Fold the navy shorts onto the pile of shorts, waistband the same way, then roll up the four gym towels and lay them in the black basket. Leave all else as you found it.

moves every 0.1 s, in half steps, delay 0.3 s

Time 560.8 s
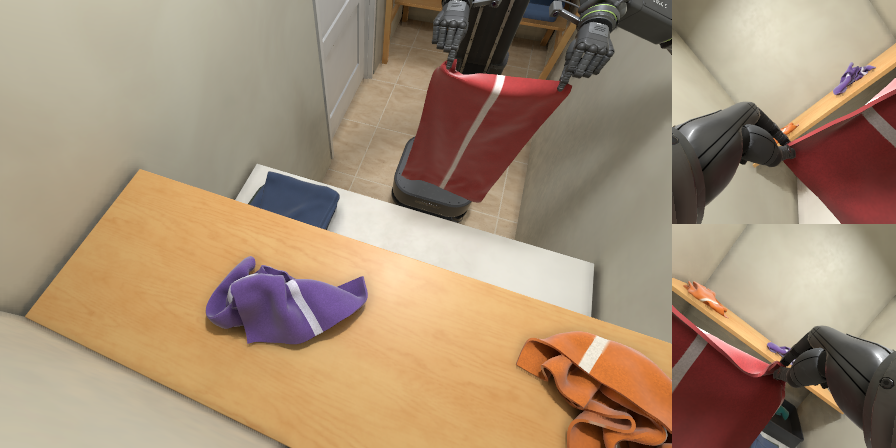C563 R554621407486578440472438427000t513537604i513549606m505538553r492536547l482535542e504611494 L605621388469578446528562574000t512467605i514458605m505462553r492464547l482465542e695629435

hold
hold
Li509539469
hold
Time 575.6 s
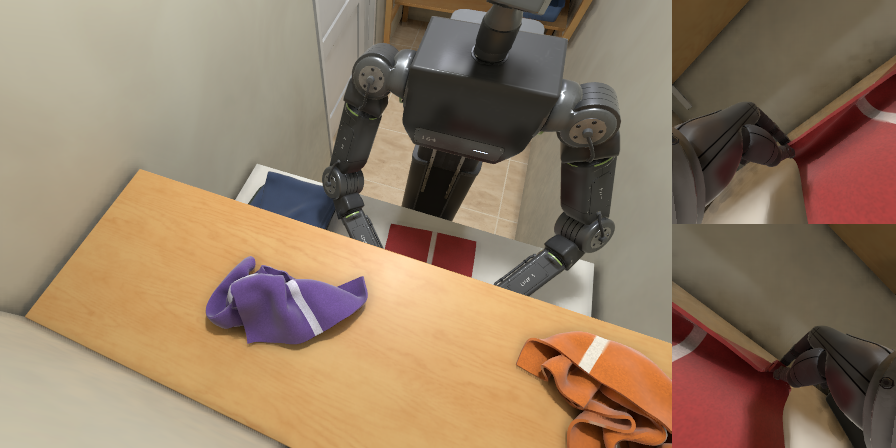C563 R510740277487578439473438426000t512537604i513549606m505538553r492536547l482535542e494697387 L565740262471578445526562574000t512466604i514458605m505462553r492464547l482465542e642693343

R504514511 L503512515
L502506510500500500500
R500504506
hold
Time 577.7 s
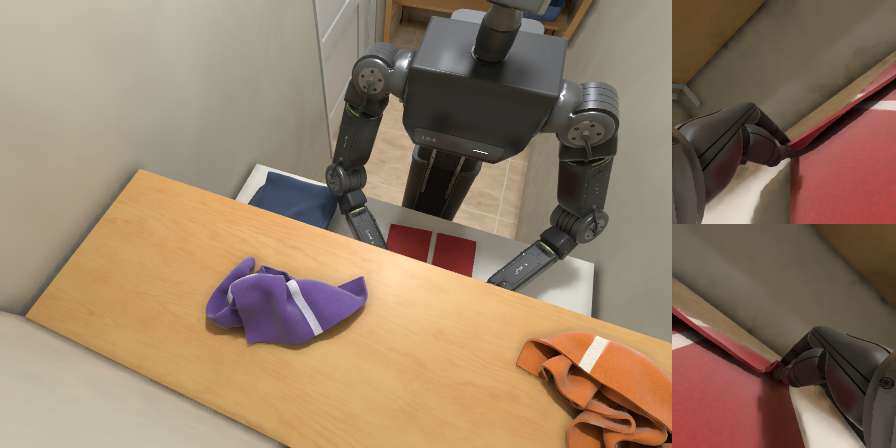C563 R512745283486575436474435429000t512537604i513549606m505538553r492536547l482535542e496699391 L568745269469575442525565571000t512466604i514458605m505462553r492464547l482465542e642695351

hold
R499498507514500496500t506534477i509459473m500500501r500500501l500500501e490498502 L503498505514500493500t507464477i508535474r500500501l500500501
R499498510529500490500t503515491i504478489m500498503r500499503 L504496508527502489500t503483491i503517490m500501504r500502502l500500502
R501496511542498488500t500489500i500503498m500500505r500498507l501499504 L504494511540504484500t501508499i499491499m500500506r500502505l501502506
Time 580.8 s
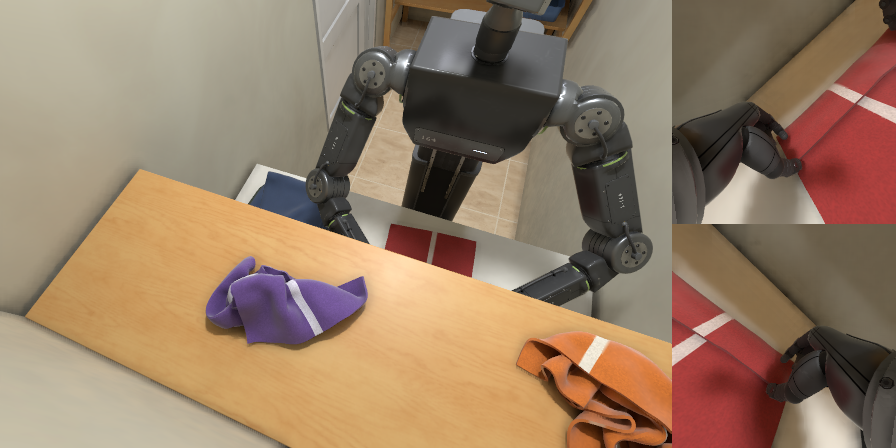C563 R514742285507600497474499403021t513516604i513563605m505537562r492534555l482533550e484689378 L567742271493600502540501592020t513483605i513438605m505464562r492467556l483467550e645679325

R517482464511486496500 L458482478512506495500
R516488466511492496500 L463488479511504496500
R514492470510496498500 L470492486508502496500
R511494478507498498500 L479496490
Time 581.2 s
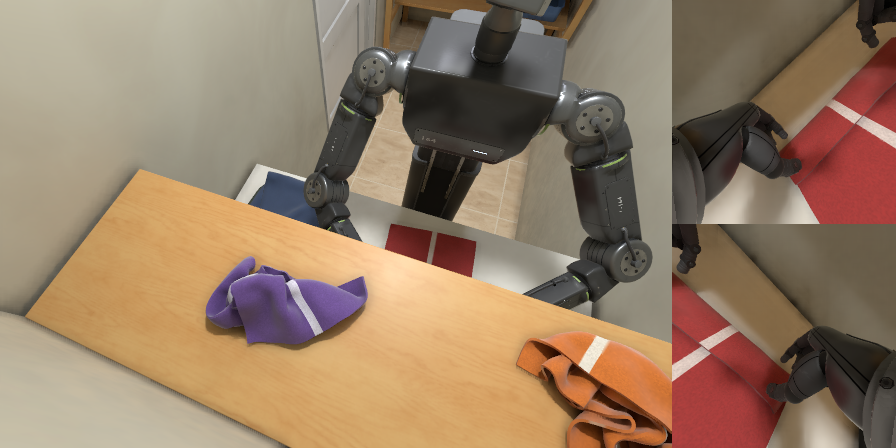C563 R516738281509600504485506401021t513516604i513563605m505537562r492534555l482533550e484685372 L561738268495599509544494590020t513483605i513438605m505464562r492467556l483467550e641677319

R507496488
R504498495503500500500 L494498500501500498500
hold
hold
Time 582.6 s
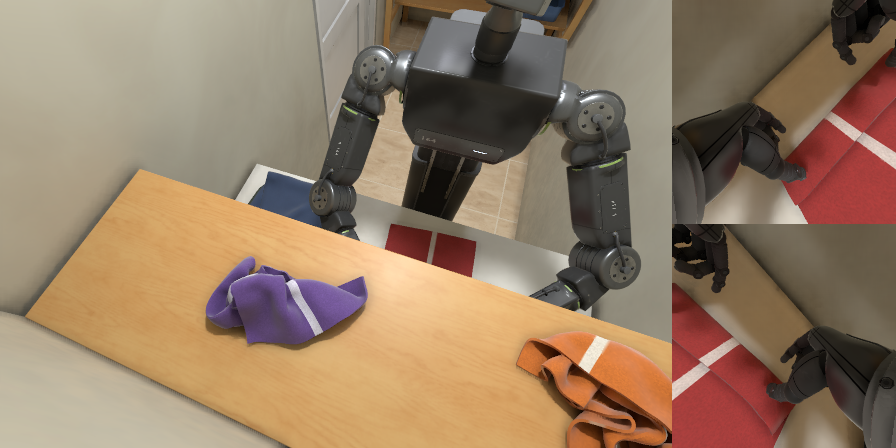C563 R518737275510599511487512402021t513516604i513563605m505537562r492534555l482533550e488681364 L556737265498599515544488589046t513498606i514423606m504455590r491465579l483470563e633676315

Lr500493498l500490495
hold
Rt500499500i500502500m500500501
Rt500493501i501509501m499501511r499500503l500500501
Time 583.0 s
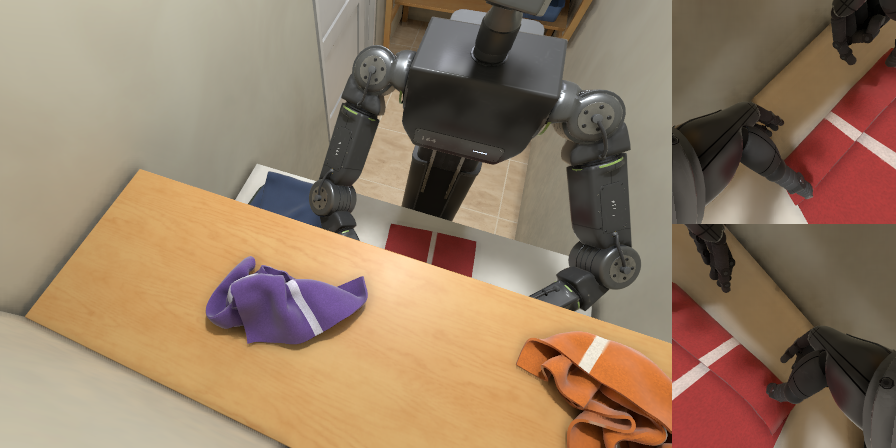C563 R518737275510599511487512402021t513516604i513563605m505537562r492534555l482533550e488681364 L556737265498599515544488589081t513510603i517412605m503412605r489415603l476417589e633676315

Rt500483501i503518501m498511529r499502525l502497512
Rt500477500i504520500m498536540r497525544l499510534
Rt500480498i504517498m499546530r497549541l495537539
Rm500541513r498549522l493555522
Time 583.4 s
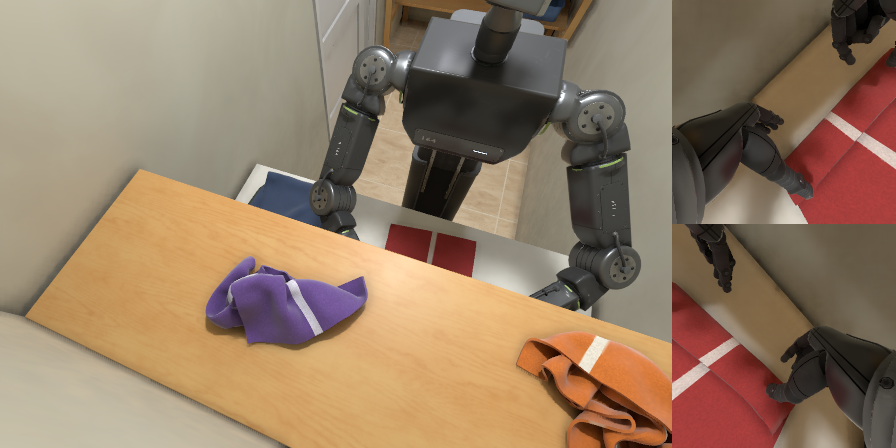C563 R518737275510599511487512402024t513515605i513566605m505536565r492534556l482533550e488681364 L556737265498599515544488589081t513511603i517411604m503411605r489410602l477414587e633676315

Rm500523502r500533503l493544503
Rr501515498l499522495
Ri500499500m500500499r501505499l501503499 Lt500498501i500501500r500501500l499500500
R500502500t500506501i500494501m500492499r500494500l502488504 L499502502t500489501i500506501m500506500r500507500l500506503
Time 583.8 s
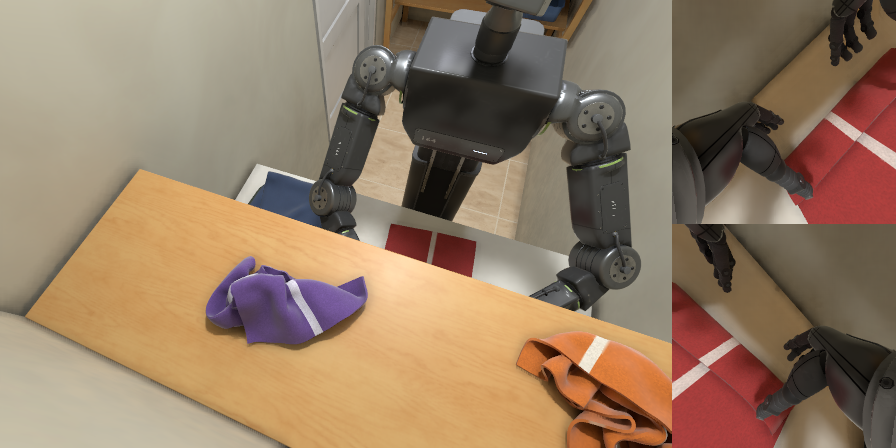C563 R518737275510599511487512402080t512491604i517588605m503580606r489575604l478564592e488681364 L556737265498599515544488589081t513511603i517411604m503411605r489410602l477414587e633676315

R498508499t500511501i500489501m500489500r500488500l501493503 L498510499t500484501i500511501m500512500r500512500l500510504
R500518497t500514501i500486500m500487500r500489500l500494503 L498518499t500489501i500509500m500512500r500512500l501511503
R500526497t500513500i500488500m500488500r500489500l500493501 L500528497m500512500r500512500l500512502
R498534499t500512500i500489500m500488500r500488500l500487501 L498532499t500499499i500507499m500512500r500512500l500510500
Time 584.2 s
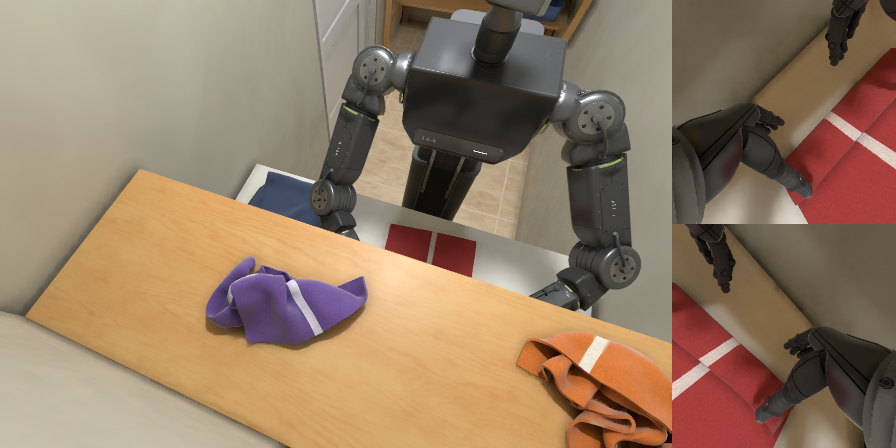C563 R518737275510599511487512402081t512491604i518586605m503585605r490587602l477581589e488681363 L556737265498599515544488589081t512509604i517415606m503412605r489412602l476417588e633676316

R500536500t500513500i500488500m500488500r500488500l500487500 L500536500t500498498i500509499m500512500r500512500
R499536502t500508500i500492500m500493500l500497500 L499534502t500493499i500510500m500512500r500512500l500501499
R500532503t501512498i500495499m500498499r500495500l500499500 L500532503t500490500i500511500m500505500r500505500l500503500
R500526503t501500500i500498500m500498500l500498500 L500526503t500489500i500505500m500505500r500504500
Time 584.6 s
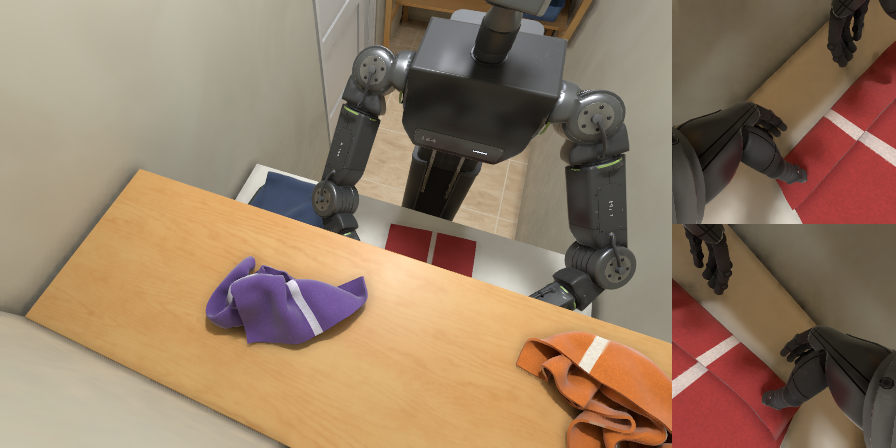C563 R518741274510599511487512402050t512507604i518570605m503570605r489571602l477569592e490681363 L556741264498599515544488589057t513496605i517426606m503428605r489428602l477433593e631677316

R500520503t500503500i500497500m500497500r500497500 L500520503t500494500m500501500
R499512502t500511498i500493499m500496500 L500512503t501489498i500506499m500505499
Rt502529491i500485496m500492498r500494500l500496500 L499506502t500498500i500502500m500501500
Rt500502500i500499500m500499500r500497500l500498500 Lt500495500i500502500m500502500r500503500l500503500
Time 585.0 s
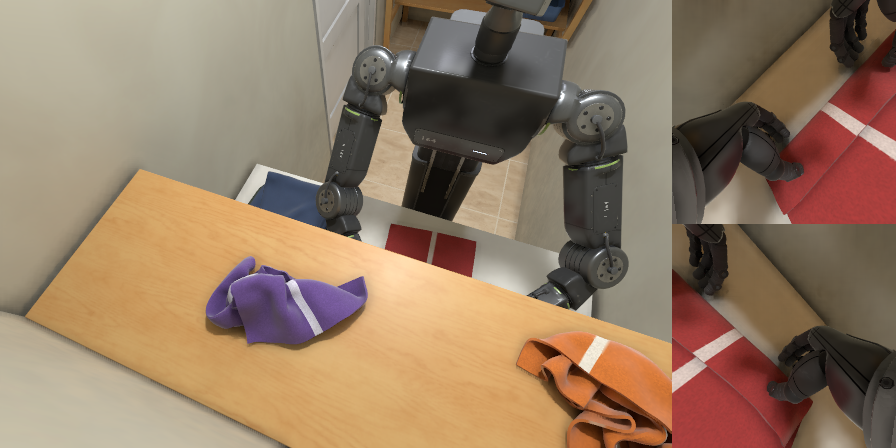C563 R518746274510599511487513402031t513519604i517562605m503563605r489563602l477564592e493682362 L556746264498599515544488589036t513487605i517438605m503438605r489438602l477437592e629679317

R500500503t500500501i500499500m500498500r500493500l500494500 Lt501485497i500507499m500505499r500506500l500506500
Rt499495502i500500501m500499500r500494500l500494500 Lt502477493i500511497m500507498r500506500
Rt499488502i500505501m500502501r500503500l500503500 Lt501484495i500508498r500506500l500505500
Rt499487502 Lt500496499i500503500m500503500r500505500l500504500
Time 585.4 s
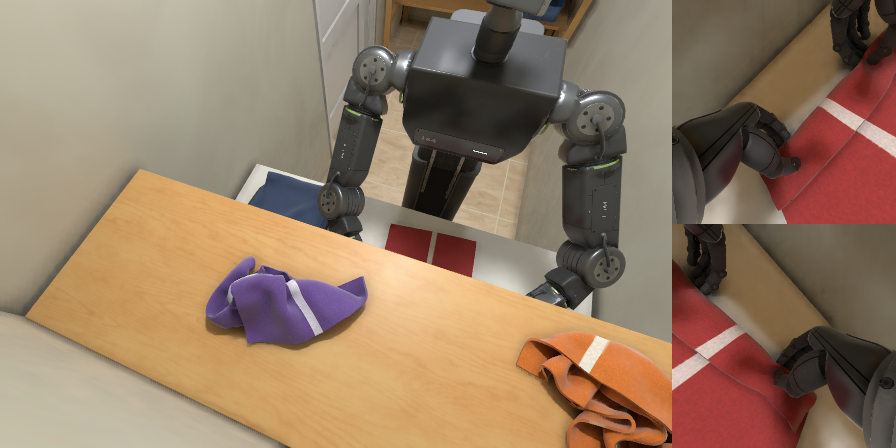C563 R518748274510599511487512402007t514535600i518552603m503556604r489558602l477560592e494682362 L556748264498599515544488589028t513481604i517441605m503441605r489440602l477439592e628679317

Rt499486502 Lt499503502i500500501l500504500
Rt499490501 Lt499503501r500503500
Rt499499501i500498500m500497500r500497500l500497500 Lt499499501i500503500m500503500r500503500l500503500
Rt500506500i500496500m500495500r500494500l500495500 Lt501486495i500510497m500506498
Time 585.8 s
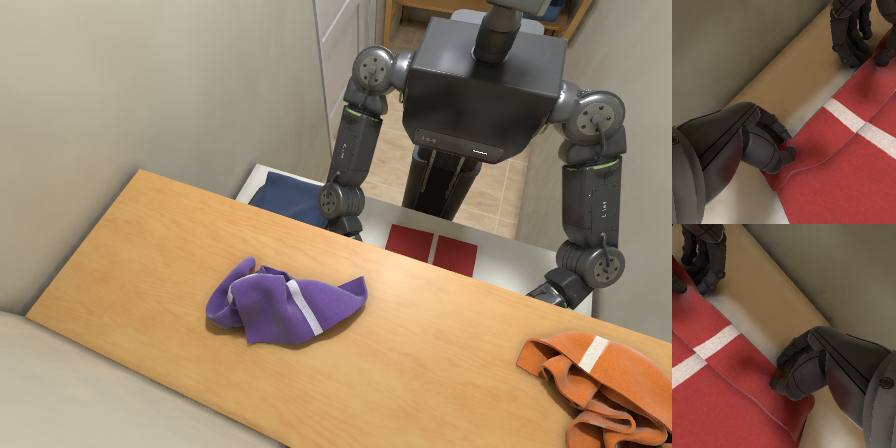C563 R518748274510599511487512402023t513523604i518558605m503559605r489558603l477560592e494682362 L556748264498599515544488589009t514468601i517447604m503446604r489447602l477446592e628679317

Ri500496500m500495500l500495500 Lt503472486i500517493m500510496r500502500
Rt500507499i500496500m500495499r500494500l500495500 Lt504467480i499520491m501512495r500503500l500502500
Rt499506500i500496500m500495500r500494500l500495500 L500500503t504469480m501512495
Ri500496500m500495500r500494500l500494500 Li497520491l500502500
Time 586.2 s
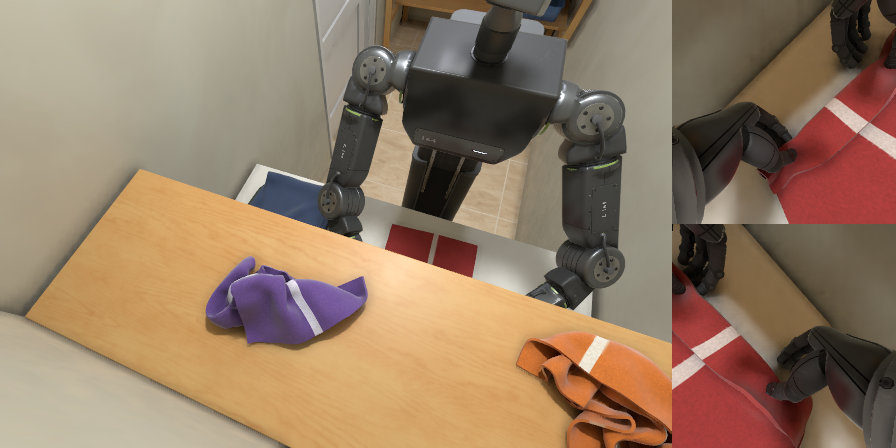C563 R518748274510599511487512402027t513517605i518558605m503557605r489557603l477559592e494682362 L556748264498599515544488589008t514469603i517449605m503448605r489451602l477449592e628679317

Rt500505500i500496500m500496500r500494500l500494500 Lt503469480m500512495r500502500l500503500
Rt500506500i500495500m500495500r500494499l501494500 Li496521491m500513495
Rt500507499i500495500m500495500r500494499l501494500 Lt503468479r500502500
Rt500507499i500495500m500495500r500494500l500494500 Li498523490m501513495r500502500l500502499
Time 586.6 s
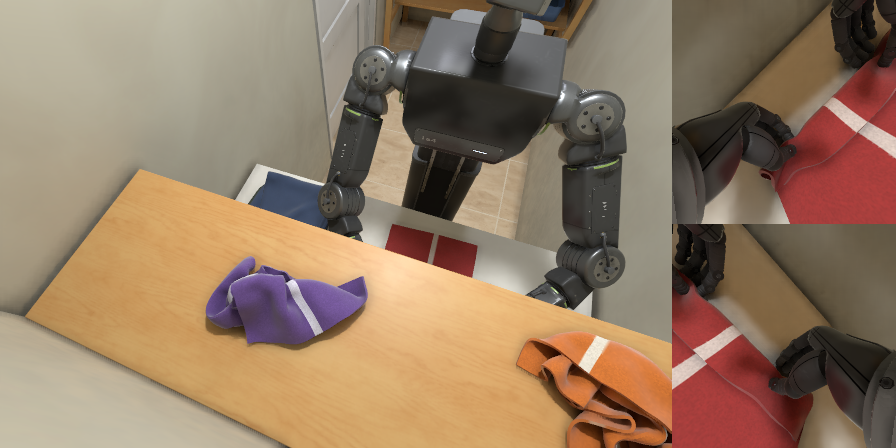C563 R518748274510599511487512402015t513524605i518553605m503551605r489549603l476552592e494682362 L556748264498599515544488589003t516465602i521450604m504450604r489453602l477451592e629679317

Rt500507499i500495500m500494499r500495500l500494500 Lt504467478i499523489m501513494r500502500
Ri500495500m500494499r500496500l500495500 Li500524489m501514494r500502500l500502500
Rt500502499i500494499m500493499
Rt500502499i500493498 Lt505466478
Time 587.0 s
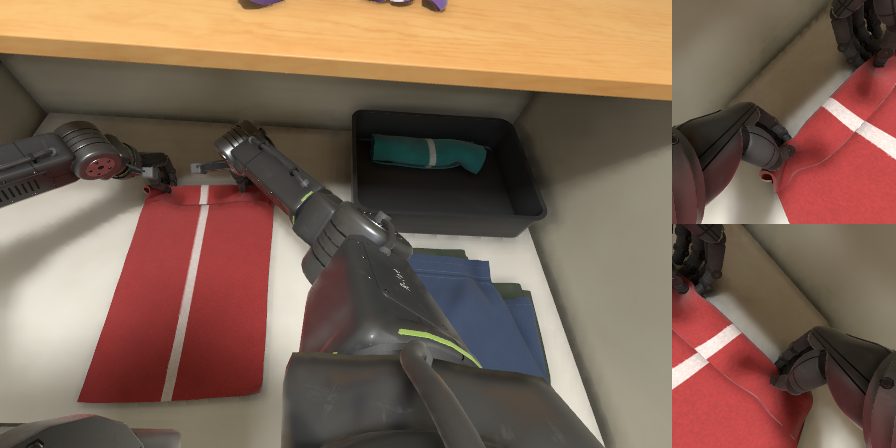C558 R458644359494599486478512597006t513528605i518547605m503546606r489542602l477545592e511578286 L419644356507599487489488401002t514465602i517450605m503451605r489456602l477454592e369575281

Rt501509497i500495498m501497498 Li499524488r501502500l500501500
Rt503526490i498488495m501494496 L499502498
Rt505540478i497481489m501490493 Lt505465477i499525488m504513494l500501500
Rt507543473i498476487m501488493
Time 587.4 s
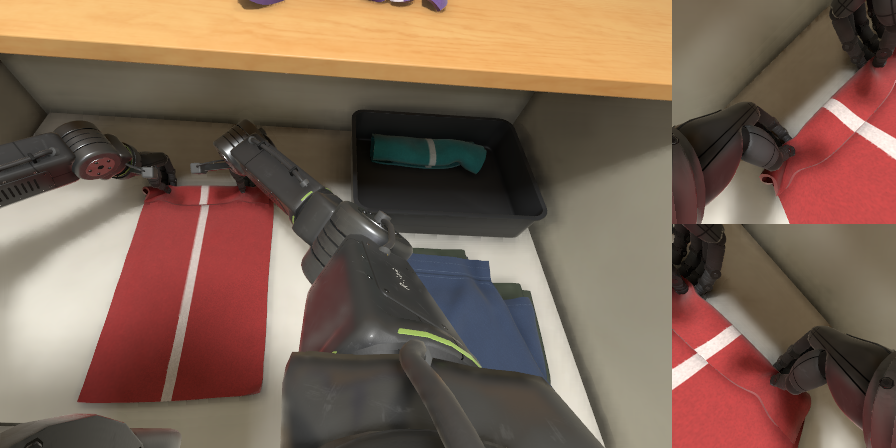C558 R458644360494599486478512597002t513527605i518543606m503541606r489539602l477540592e511578286 L419644356507599487489488401002t514466602i517450605m500453605r489457603l476456592e369575281

hold
Rm500487492 Lm500514493r500501499l501501500
Rt507541473
R501500497503500501500i497475486 L501500497503500498500
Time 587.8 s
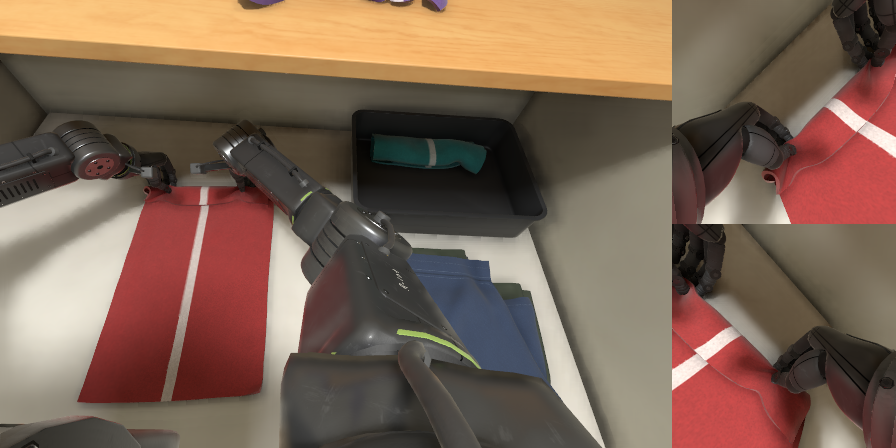C558 R457644360494599486478512597000t513531605i518544606m504542606r489539602l477540592e511578286 L418644356507599487489488401001t516465603i519450606m504453606r490459603l476457592e369575281

R502494496511502503500t507541473m502487492 L502494496511500499500
R503486494521502504500 L503486494520498498500
R504478491532504507500 L504478491530498497500i497526487
R503474489537504509500t507541473 L502472487539496496500
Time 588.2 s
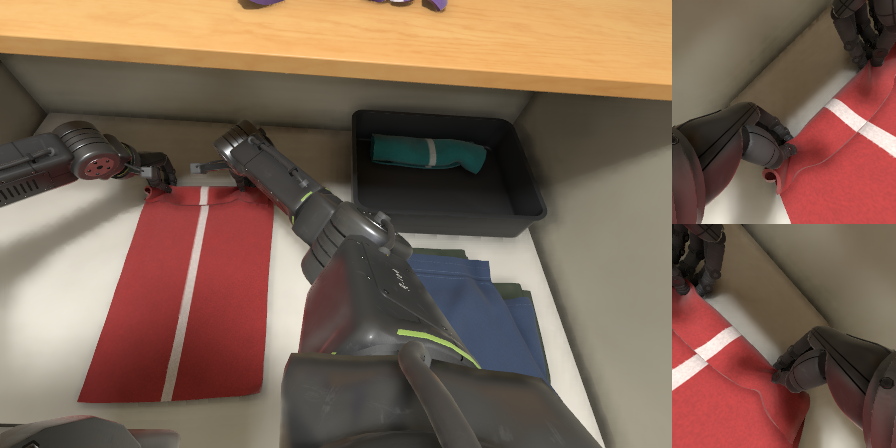C558 R457644360494599487478512597000t513531604i518544606m503542606r489539602l477540592e511579286 L418644356508599488489489401001t516465603i519450606m505453606r490459602l477458592e368575281

R504472486543504510500e539528455 L501472486544496496500
R503474485544504512500 L500474484545496495500t503465477r500501500
R503476485545504511500 L501476486545496495500e490528441
R502478483545504511500 L503478485545496495500m499515492
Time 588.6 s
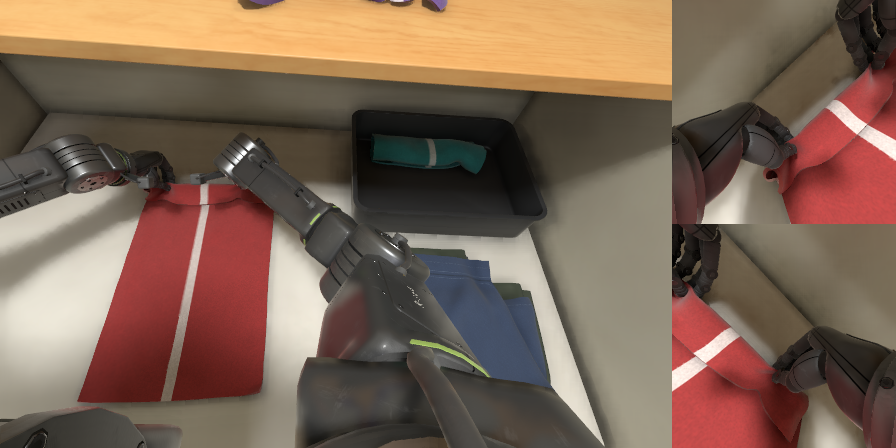C558 R458641359491600503480495598000t512532604i518544606m502542606r489539602l477540592e516582281 L419641355509599504490505401001t517465603i519450606m505453606r490459602l477458592e365577276

R502480483545504511500 L502480483546496497500l500501500
R502482480545504511500 L502482480546496497500i497528486
R502484480545504511500m502486492 L502482480546496497500t503466476r500501500
R502484478545504511500 L503484477545496495500i497529486l500501500
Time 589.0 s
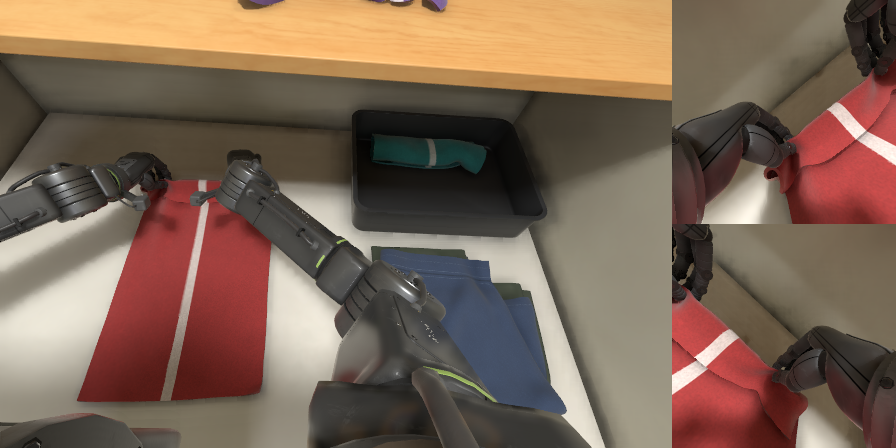C558 R458637358486595527483471594000t512532604i518544606m502542606r489539602l477540592e520587272 L419637354511595528493529405000t516463603i519449607m502453606r490460602l477458592e363582266

R504488475544504509500e464536417 L502488476545496495500
R505494469544504509500e464530421 L502494471545496495500e556544417
R504504463542504508500e475520436 L501502465545496498500m504514493r500501500
R502510460536502507500e495512459 L502510460538496499500i497530485
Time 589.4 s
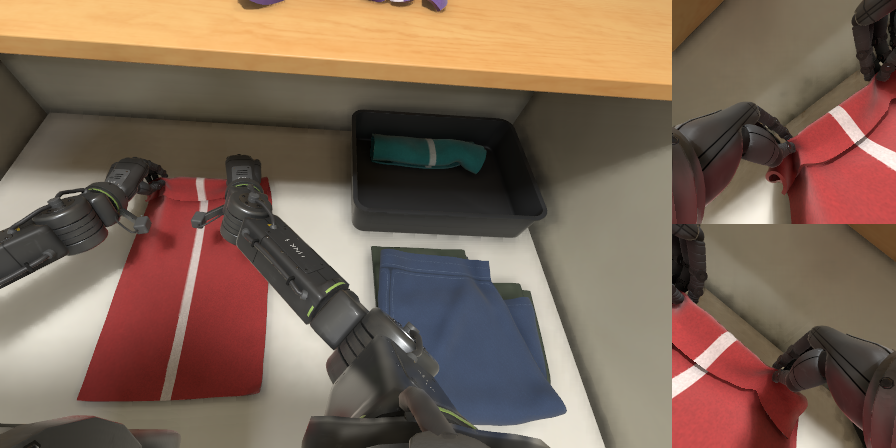C558 R458634356481585550487448584000t513533604i519545606m504542606r489539602l477540592e519594260 L419634352513585551496552415000t516462602i518448607m500454606r490460602l477459592e366589254

R500512456529500506500e512504477 L505514456529498498500t503467477
R503514457519500505500e520500486 L506514458518498499500m502516491
R501514458 L507514459
R502516460503500501500 L505516460502500499500
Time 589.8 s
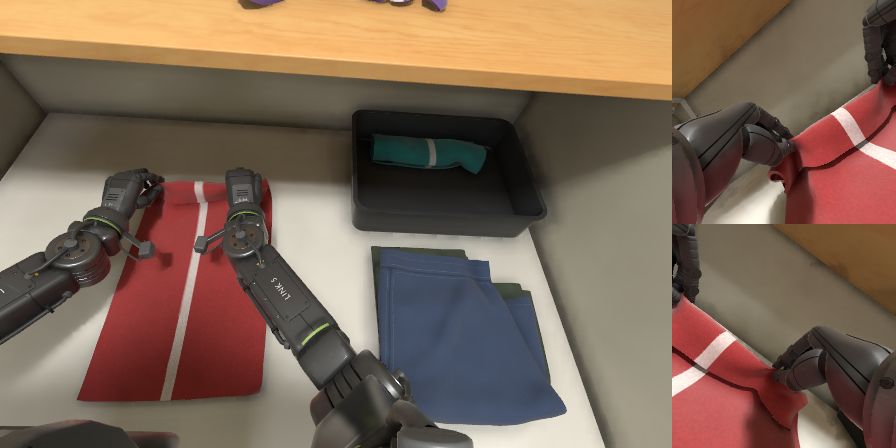C558 R458634351480571567491430571000t513533604i519545606m504542606r489539602l477540592e515598250 L419634347513571569499570429000t517461602i519448607m503453607r490461602l477460592e373595242

R503516461495500499500 L503518461496500500500
R503516464489500497500 L503516464491502500500
R502516471486498496500 L503518468487502501500e505502472
R501518477486498496500 L502516476485502502500
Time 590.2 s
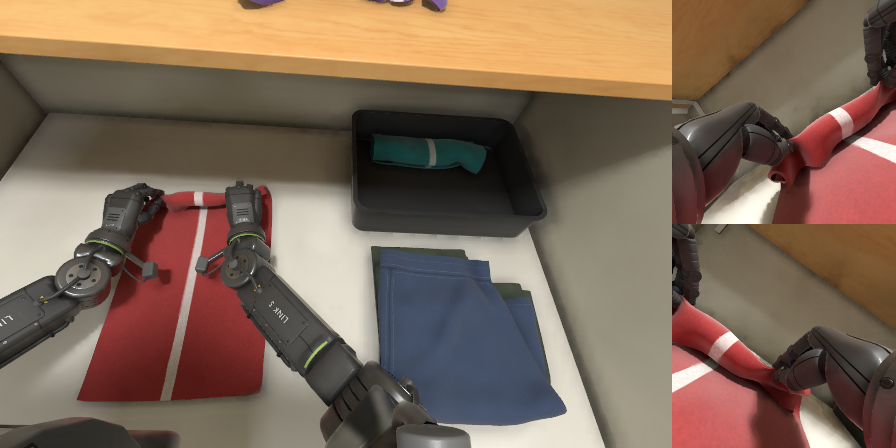C558 R459636345479567571492426567000t513533604i519545606m504542606r489539602l477540592e517598247 L420636341513567573500573432000t517461602i519448607m502453607r490461602l477460592e374595237

R502514483487498498500 L502516483485502502500
R500512488490498499500 L501510490
hold
R501502497497500499500 L502502496497500499500
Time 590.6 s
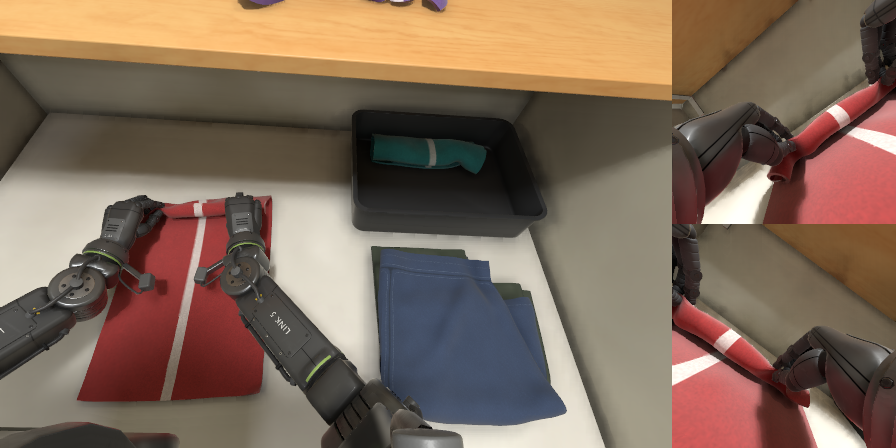C558 R459639340480572566490432572000t513533604i519545606m504542606r489539602l477540592e518598242 L420639336513572568499568427000t517461602i519448607m502453607r490461602l477460592e374595233

L501500497
hold
hold
R501500495486500496500m501486492e506500499 L499500494485500502500
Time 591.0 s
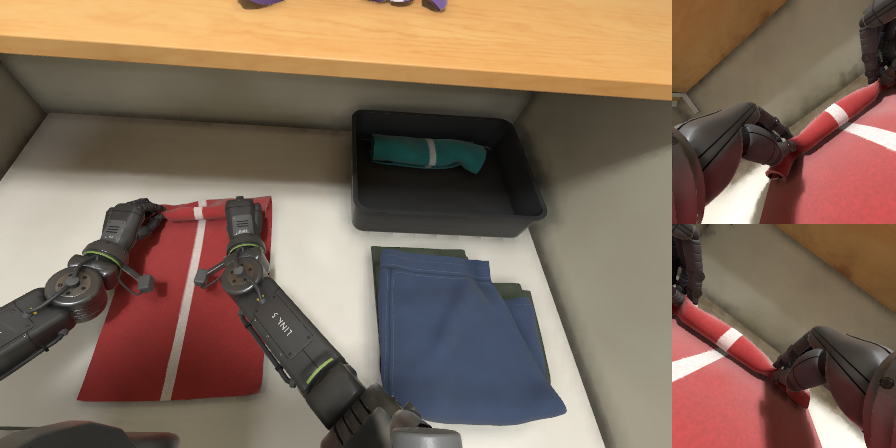C558 R459641339479575563490434575000t513533604i519545606m504542606r489539602l477540592e517599241 L420641335513575565498566425000t517461602i519448607m502453607r490461602l477460592e374595232

R502498487471498494500t504530483i497482491m500493495r500505501l499505501 L500500488470502503500t500477486i497523490m502509494r499495501l498496501
R502496483458496492500t501507496i499501498m500508499r499515501l498514501 L502496483459504505500t497500498i498506496m501496497r499484502l497485501
R500496479453494490500t500487500i499515500m500516499r499520500l500522500 L505496481454506503500t495519502i498491498m501489498r499477501l499480500
R497498483452494488500t500481500i499517499m501515499r500518499l501518499 L504498484452506504500t495523502i498490498m500487499r500484499l501480499
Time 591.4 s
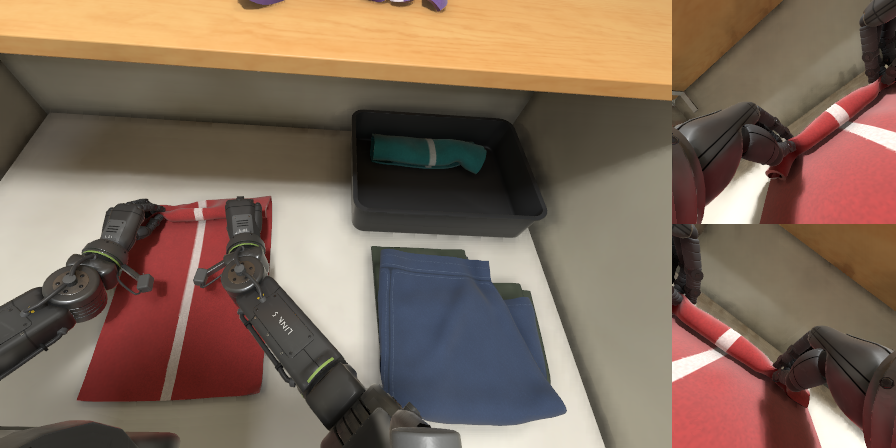C558 R459641339480577561490437577000t513533604i519545606m503542606r489539602l477540592e517599241 L420641335513577562498563422000t517461602i519448607m502453607r490461602l477460592e374595231

R498502488450494489500t500479501i499517499m501514500r501511499 L503502489449506504500t495522501i499489499m501487500r501493498l502489499
R498502492450494489500t500490500i499507499m500507500r501506500l501505499 L501502493450506505500t498510500i500495500m500493500r501496499l502495499
R500500496450494489500t500498501i500501500 L500500496450504505500t500502500i500499500m500498500
R500500500452494488500 L501500497450504505500m500501500
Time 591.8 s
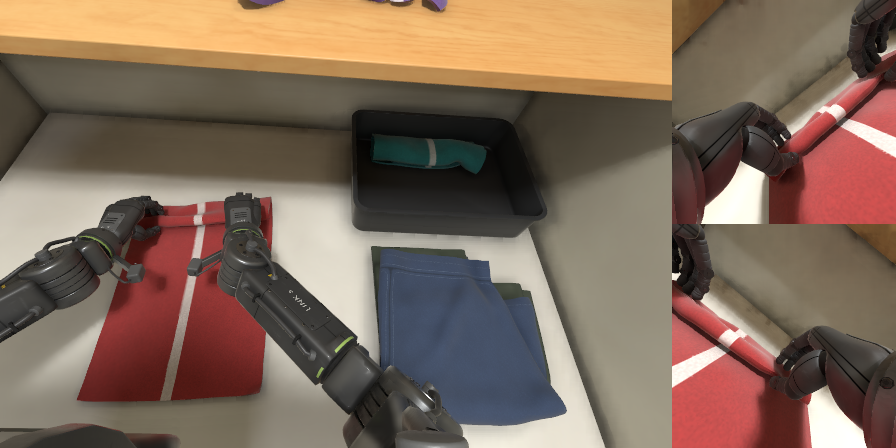C558 R459641336484590540485458590025t513521604i518559606m503558605r489559602l476561592e523597245 L420641332512590541495542409026t513479604i518440605m503441605r489440603l475438592e367592236

R500498500453494490500 L503498501452504504500
R498492501463496491500t500501500 L501492502460504502500
R499484503474496494500 L499484503471504502500t500499500
R500474504482498497500e498482538 L500476504480502502500
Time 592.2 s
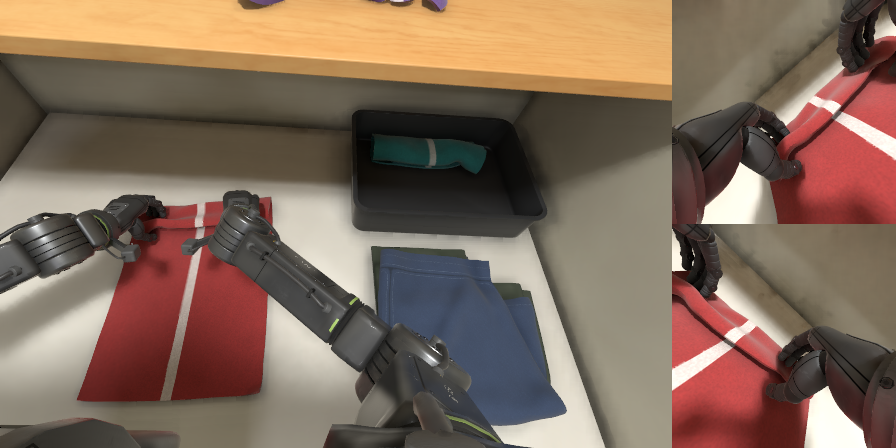C558 R459642335488598514481484597035t513516605i518563605m503563605r489563602l477564592e526593256 L420642331510598515492516402035t512485604i518437605m503437605r490437602l477436592e361588248

R500468509485498497500 L500468509485502502500
R499464519485498497500 L500464521485502502500
R499466531484498496500e491472556 L499464531484502500500
R497470543484500496500e483468563 L497470543482502501500
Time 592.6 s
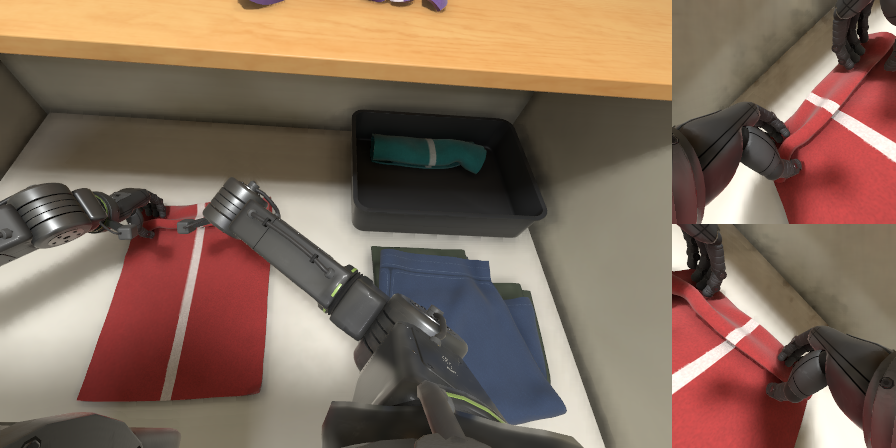C558 R459639335491600498479500598034t513516605i518563605m503563605r489563602l477564592e526591263 L420640331508600499490500401034t513484604i518437605m504437605r490437602l477436592e359584256

R496476550484500496500 L496476550482500501500
R498484545485500497500 L498484545485502502500
R499488535 L501488534
R499492519 L499492519
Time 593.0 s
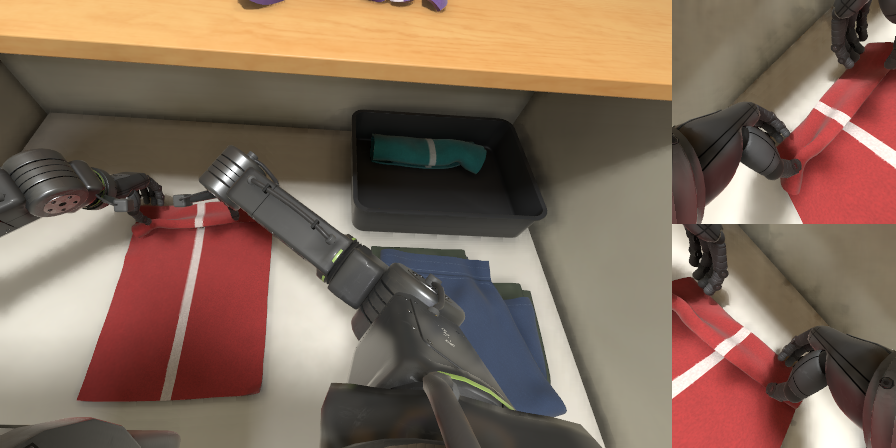C558 R459635340494599489478509597034t513516605i518563605m503563605r489563602l477564592e525587271 L420635336508599490489491401034t513484604i518437605m504437605r490437602l477436592e360582262

L502494508498500501500
R500498500500500500500 L501496502
hold
hold
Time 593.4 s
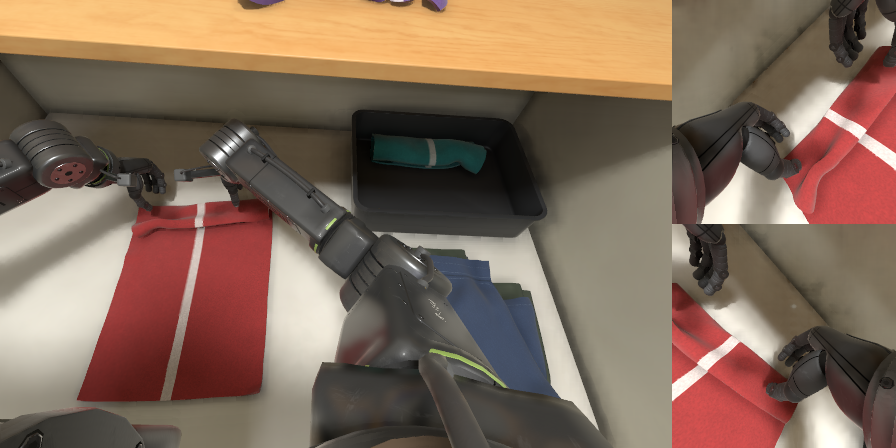C558 R458633345494598483478515596034t513516605i518563605m503563605r489563602l477564592e522583278 L419633342507598484488485402034t513484604i518437605m504437605r490437602l477436592e363580269

R502504503t500501500r500499500l500499500 L500506500t500499500i500501500m500501500r500501500l500501500
R500510509i500499500m500499500 L500514500t500495500i500502500e500498504
R500520512 L501524497t500499500i500501500
R500528512 L500530500t500494499i500503500m500502500
R500534509 L501534497t500502500i500500501m500501500
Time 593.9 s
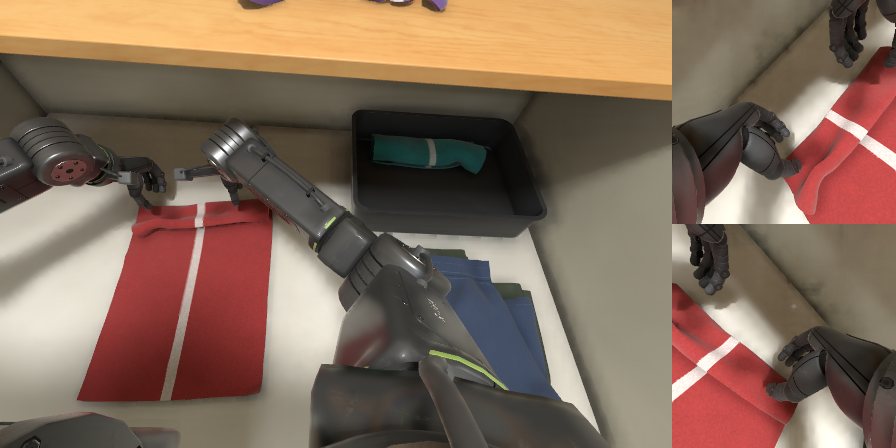C558 R458633346494598483478515596034t513516605i518563605m503563605r489563602l477564592e521583278 L419633342507598484489485402034t513484604i518437605m504437605r490437602l477436592e363580269

R500536504 L502536499i500499500
R501534502 L501534497i500499500m500499500
R501530497 L501530497
R501524497 L501522497
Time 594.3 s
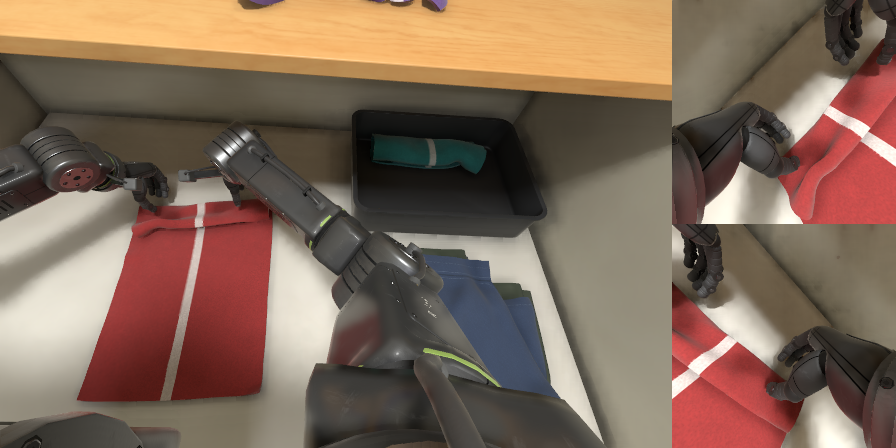C558 R458637348495598483478515596032t513517605i518562605m503562605r489562602l477564592e519583279 L419637342507598484489484402027t513479604i518440605m504439605r490438602l477437592e364581270

R501518497 L502516499
R501512497
hold
L501502497
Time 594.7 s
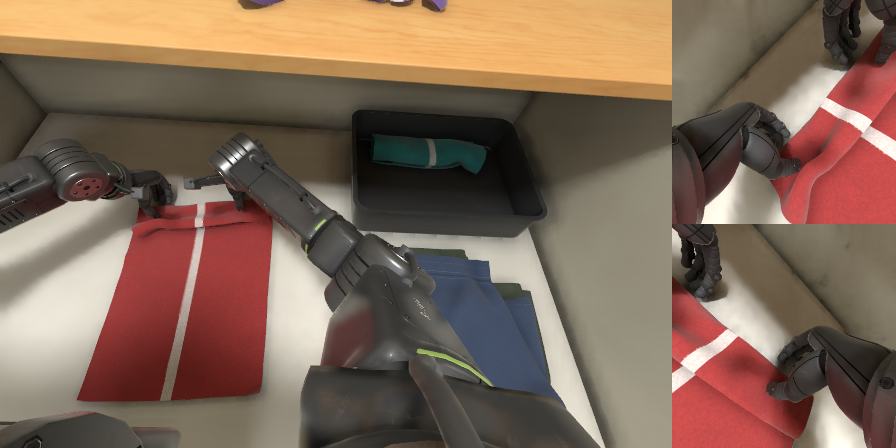C558 R458642348495598483478515596032t513517605i518562605m503562605r489562602l477564592e517584278 L419643342507598484489484402032t513483604i518439605m504438605r490438602l477437592e365582269

Lt500500501
hold
hold
Rt500505500i500495500m500496500r500494500l500495500 Lt500495500i500505500m500505500r500505500l500505500
Lt500494500
